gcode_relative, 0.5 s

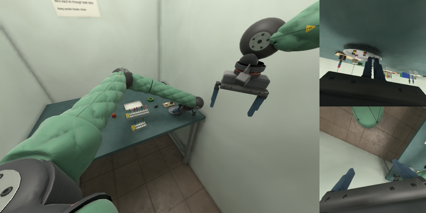R 542 -41 1151, 0 0 -100, 0 100 0, 110. L 830 257 824, 4 77 -64, -100 6 1, 7. Camera 142 40 1390, 72 36 -59, 45 -89 0

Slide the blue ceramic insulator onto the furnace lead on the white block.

T1 G91 G1 X-0.1 Y-0.7 Z0.0
T2 G91 G1 X19.2 Y25.6 Z40.2 A-21.1 B6.2 C-7.7 S4.6
